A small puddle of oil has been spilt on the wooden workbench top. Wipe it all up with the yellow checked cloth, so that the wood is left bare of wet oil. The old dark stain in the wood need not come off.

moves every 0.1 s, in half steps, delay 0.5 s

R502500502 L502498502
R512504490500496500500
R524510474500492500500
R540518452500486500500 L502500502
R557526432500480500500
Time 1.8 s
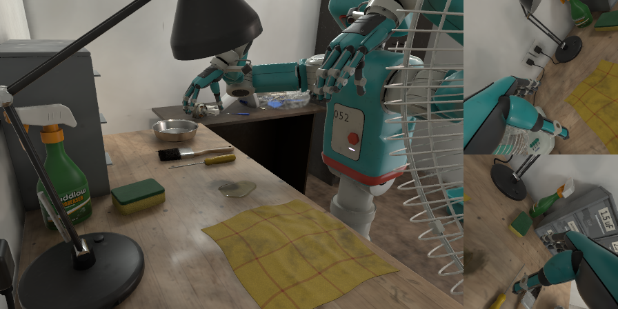C523 R484543417500600500412500452063t510492581i514569582m503570583r492570580l481569568e506535472 L533518348500600500588500548064t510508581i514431582m503430583r492430580l481431568e593512346

R565530420500478500500
R567532418498476500500
R569532421498476500500
R569532421500476500500
R565536422500478500500
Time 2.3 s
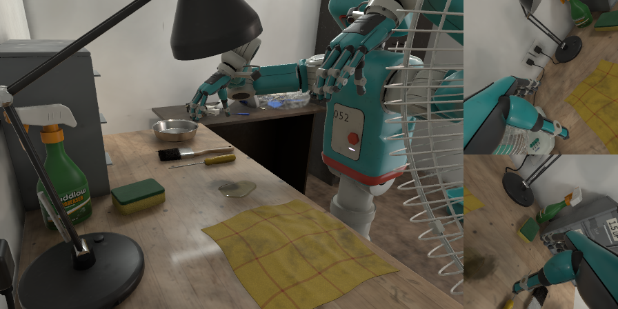C523 R490546410500600500416500446063t510492581i514569582m503570583r492570580l481569568e506536468 L533518348500600500588500548064t510508581i514431582m503430583r492430580l481431568e593512346

R561544426498480500500
R554554434498484500500
R548566444500488500500
R538568458500492500500
R526560470
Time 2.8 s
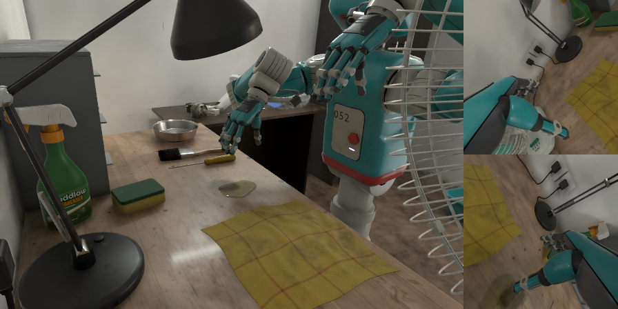C523 R508554388500600501430500429063t510492581i514569582m503570583r492570580l481569568e508541450 L533518348500600500588500548064t510508581i514431582m503430583r492430580l481431568e593512346

R516538484e512512488
R506516496
hold
hold
R502498504
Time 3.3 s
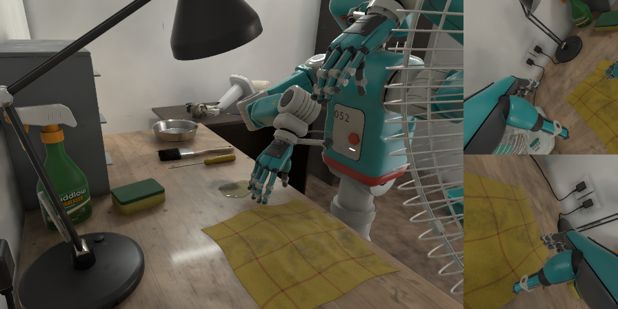C523 R520570373500600500438500421063t510492581i514569582m503570583r492570580l481569568e516548438 L533518348500600500588500548064t510508581i514431582m503430583r492430580l481431568e592512346

R502502504
R502516504
R500532504
R500544504
R500546504
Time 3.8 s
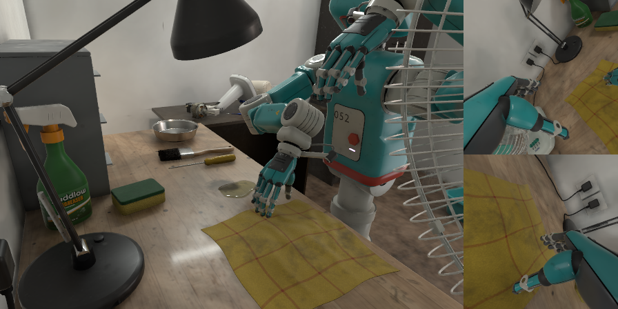C523 R522574371500600500438500421063t510492581i514569582m503570583r492570580l481569568e517549436 L533518348500600500588500548064t510508581i514431582m503430583r492430580l481431568e592512346

R502536504
R502524502
R502512502
hold
hold
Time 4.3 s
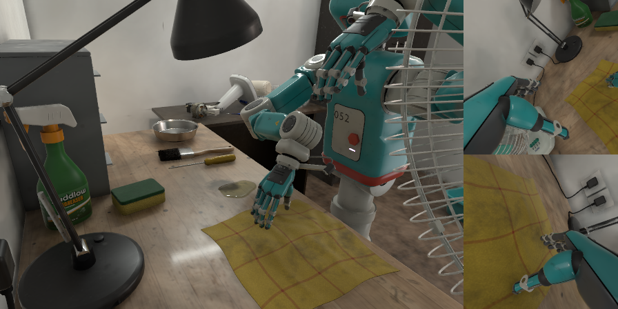C523 R522581371500600500438500421063t510492581i514569582m503570583r492570580l481569568e518552437 L533518348500600500588500548064t510508581i514431582m503430583r492430580l481431568e592512346

Rt500501500i500499500m501497501r500499500l500499500
Rt500505501i500495501m501493501r500495500l500497502
Ri500493501
Rt500508501i500493501r500495500
Ri500494500m500493500r500495500l500497501
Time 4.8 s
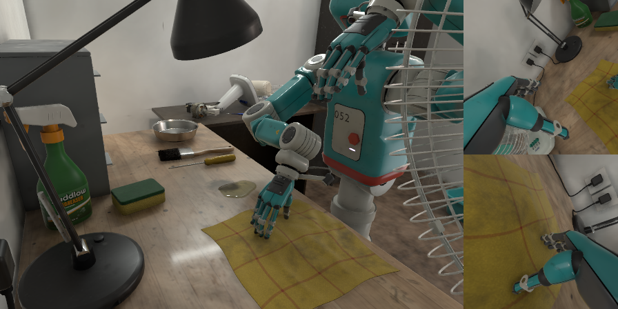C523 R522585371499600500438499421063t510492581i514570582m502570582r492570580l481569568e520555438 L533518348500600500588500548064t510508581i514431582m503430583r492430580l481431568e592512346

Rt500506500i500495500r500495500l500496502
Rt500506500i500495500m500499501r500495500
Rt501506500i500494500r500495500l500494502
Rt501507500i500494500r500495500
Rt501507500i500494500r500495500
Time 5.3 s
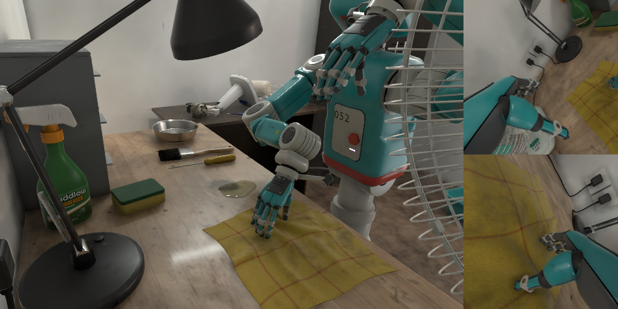C523 R522585371499600499438499421061t510495582i514565583m503568582r492565580l481566569e519555438 L533518348500600500588500548064t510508581i514431582m503430583r492430580l481431568e592512346

Rt500507500i500494500r500495500l500494500
Rt500507500i500494500r500495500
Rt500507500i500494500r500495500l500495500
Rr500495500l500495500
Rt500506500i500495500r500495500l500495500
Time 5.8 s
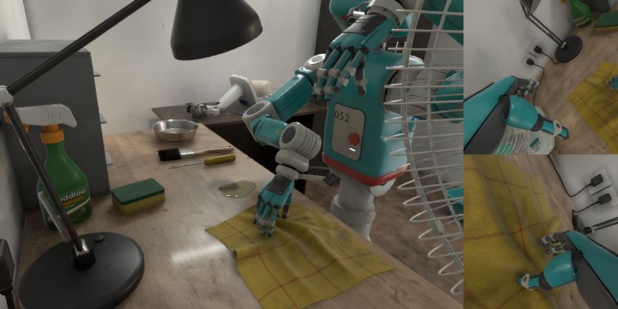C523 R522585371499600500438499421050t510502582i514558582m503565582r492557580l481558572e519555438 L533518348500600500588500548064t510508581i514431582m503430583r492430580l481431568e592512346

Ri500495500r500495500l500495500
Ri500495500r500495500l500495500
Rt501504500r500495500l500495500
Rt501499500i500495500r500495500l501495500
Rr500495500l501495500
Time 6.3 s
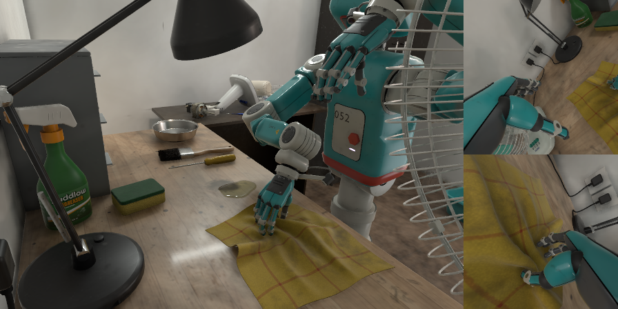C523 R522585371499600500438499421042t509508582i513554583m503564582r492549580l481551572e519555438 L533518348500600500588500548064t510508581i514431582m503430583r492430580l481431568e592512346

Rr500495500l500495500
Rr500495500l500495500
Rt501513498i500494499m500496500r500509500l499509501
Rt503533489i500482496m500490500r500514500l500514500
Rt507544472i500473490m500484498
